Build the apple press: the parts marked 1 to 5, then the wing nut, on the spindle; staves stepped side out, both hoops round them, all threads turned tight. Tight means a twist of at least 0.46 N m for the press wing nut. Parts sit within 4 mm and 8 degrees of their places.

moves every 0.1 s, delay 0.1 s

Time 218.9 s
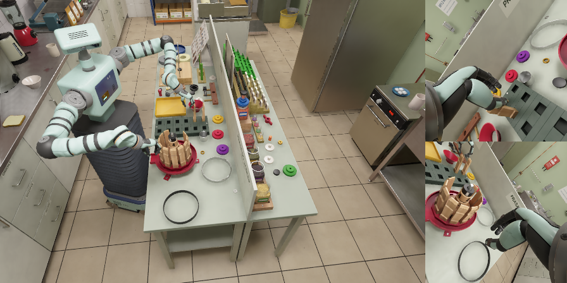C548 R432720430501600500585499552019t512524604i517555605m503555605e341683407 L464749556500600499400500506022t512478605i518443605m504444605e426681628

L520511538501485500500e494502514
L514511529501489500500e497501506
L508510517501494500500e499504503
L503506508500497500500
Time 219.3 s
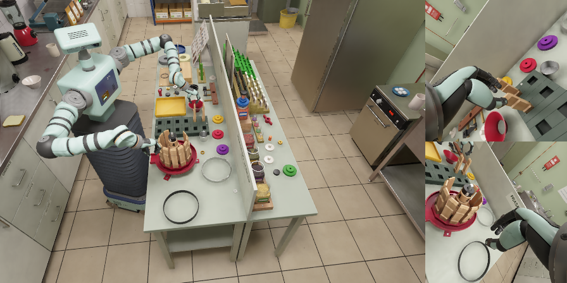C548 R432720430501600500585499552019t512524604i517555605m503555605e341683407 L471754569500600500401500489022t512478605i518443605m504444605e424683632

hold
hold
hold
hold
L499509501
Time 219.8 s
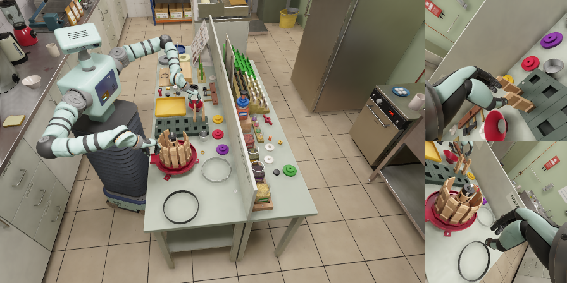C548 R432720430501600500585499552019t512524604i517555605m503555605e341683407 L471755569500600500401500488022t512478605i518443605m504444605e424683632

L499519501500501499500t500496500i500503500m500502500
L499521501t500494500i500505500m500504500
L499518501m500504500
L499510501t500495500i500505500m500504500
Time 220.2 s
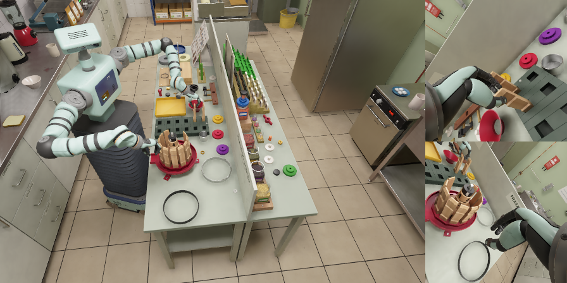C548 R432720430501600500585499552019t512524604i517555605m503555605e341683407 L471763569501600500401501489016t512474605i518446605m504446605e425687632

L499503500500500500500t500495500i500505500m500504500
Lt500495500i500505500m500504500
Lt500497500i500506500m500505500
Li500502499m499500500
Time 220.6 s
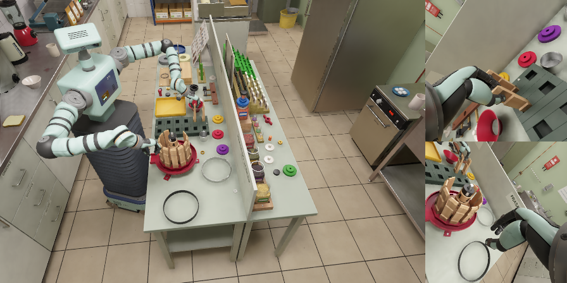C548 R432720430501600500585499552019t512524604i517555605m503555605e341683407 L471765569501600500401501489008t512471605i518451606m504451605e425689631

Lt501492497i499504498m500501499
Lt502487495i499507497m500502498
Lt502485494i499509496m500504498
L499496501m500504498
